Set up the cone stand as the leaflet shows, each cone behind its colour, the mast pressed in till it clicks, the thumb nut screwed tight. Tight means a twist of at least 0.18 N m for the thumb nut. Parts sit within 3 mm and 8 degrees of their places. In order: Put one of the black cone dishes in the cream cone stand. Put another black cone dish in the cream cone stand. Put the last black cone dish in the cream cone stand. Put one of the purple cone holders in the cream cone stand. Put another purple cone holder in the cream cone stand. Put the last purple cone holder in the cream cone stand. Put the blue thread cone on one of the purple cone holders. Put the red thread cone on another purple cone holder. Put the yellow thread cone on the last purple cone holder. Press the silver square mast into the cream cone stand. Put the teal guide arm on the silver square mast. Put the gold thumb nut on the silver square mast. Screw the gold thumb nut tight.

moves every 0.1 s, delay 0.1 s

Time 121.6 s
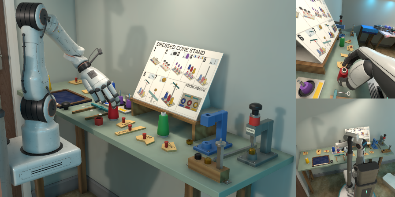C517 R461644722539590520547500412043t521534677i534597679m509598678r486558594l470555584e394537650

Rt500503499i500499499m500500499
Rt501508497i499498498m500501498r500500497l500501498
Rt502515495i499495497m500498497r500500496l501500496
Rt502515496i499492498m500494498r500500496l501501496
Rt501514497i499490498m500492498r500500496l501501496
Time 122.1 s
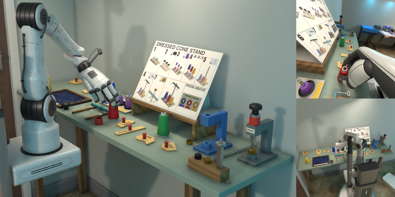C517 R461644722539590520547500412032t521541676i534594678m509594677r486557591l470556582e394537650

Rr500500496l501501496
Rr500501496
Rt502516496m500494498r500501496l500501497
Rr500501496l500501497
R500498500
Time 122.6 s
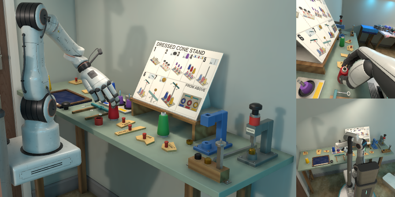C517 R461644722539590520547500412031t521540676i534593678m509593677r486558584l470558576e394537650

R500490500r500501496l500501497
R501480501500499500500
R502470508500492500500
R504465517500485500500r499502499l500501499
R505463529500481500500
